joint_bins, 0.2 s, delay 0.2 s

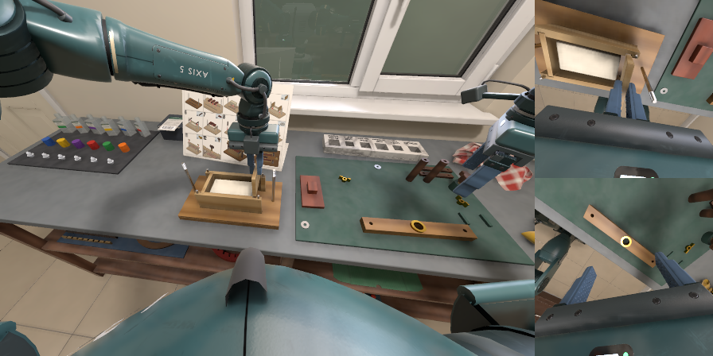R joints 107 91 -87 115 -81 108 -14, 329 -431 225, 0 0 -100, 65 -76 0, 97. L joints 117 6 -120 83 -55 72 52, 458 -4 154, -6 1 -100, -19 -98 0, 9. Torso joints 352. Base. Camera 109 -6 481, 69 -6 -72, -8 -100 0

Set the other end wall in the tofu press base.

128 128 128 128 128 128 128 224 131 129 126 136 123 121 134 0 128 128 128 128
